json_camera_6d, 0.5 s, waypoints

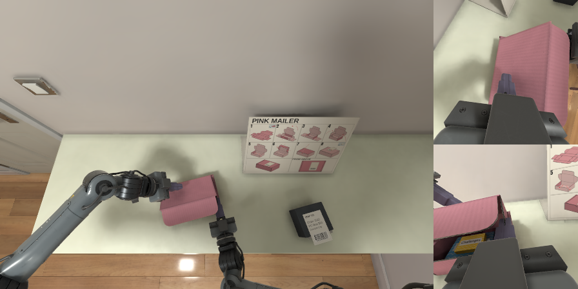R 1 226 792, -23 -84 49, 97 -20 10, 1. L -150 164 776, 56 18 81, 24 90 -36, 0. Base. Head -12 68. Camera 928, 0 -38 -92
{"right": {"position": [0.001, 0.226, 0.792], "rotation": [-0.017, -0.503, -0.864, 0.974, -0.205, 0.100], "gripper": 0.001}, "left": {"position": [-0.150, 0.164, 0.776], "rotation": [0.796, -0.397, -0.457, 0.240, 0.900, -0.364], "gripper": 0.000}, "base": [0.000, 0.000, 0.000], "head": [-0.208, 1.179]}

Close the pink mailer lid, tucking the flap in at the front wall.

{"right": {"position": [0.001, 0.226, 0.792], "rotation": [-0.010, -0.496, -0.868, 0.974, -0.202, 0.104], "gripper": 0.000}, "left": {"position": [-0.123, 0.170, 0.785], "rotation": [0.798, -0.394, -0.456, 0.236, 0.900, -0.366], "gripper": 0.000}, "base": [0.000, 0.000, 0.000], "head": [-0.209, 1.179]}
